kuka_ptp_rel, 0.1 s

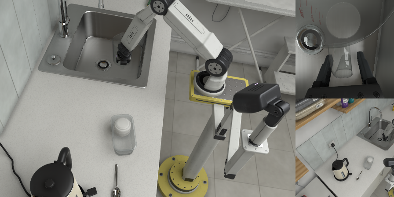R joints 23 57 103 -80 23 -47, 515 -250 826, 8 -45 -89, -98 -18 0, 45. Camera 404 868 1941, -3 -62 -78, -99 -11 13

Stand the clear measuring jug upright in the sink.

GRIP(54.1)
